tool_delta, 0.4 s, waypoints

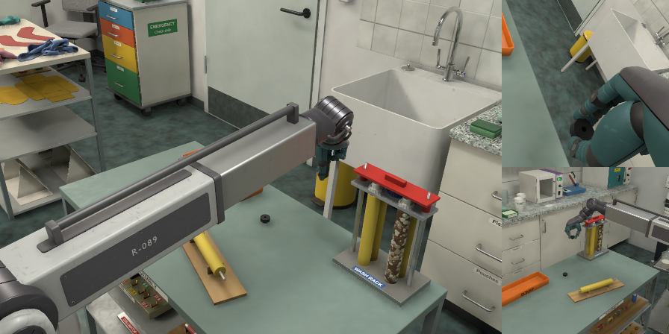R 192 627 1097, 1 100 0, 21 -1 98, 19, tips 15 30 122, 24 63 123, 6 65 123, -8 28 65, -17 31 57. Base. Camera 818, 1 49 87, 100 -2 0

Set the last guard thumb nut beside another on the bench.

R566548621500500500485t500515495i499493498m500491497r500500498l500500501 B500500500
